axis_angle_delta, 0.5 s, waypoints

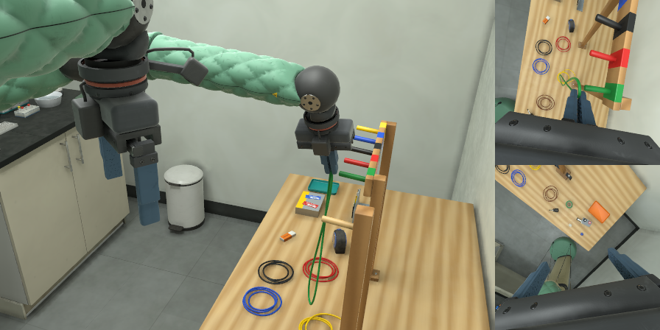R 497 -406 1523, 0 0 -100, 0 -100 0, 110. L 1000 -211 1326, 36 9 -93, 57 -81 14, 4. Camera 357 -880 1799, 48 75 -46, 84 -54 0

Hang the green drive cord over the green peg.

right position: 0.1 -0.2 -0.1
left position: 2.6 -3.8 -2.1; rotation: 0.18 -0.98 -0.08 0.3; gripper: 0.0
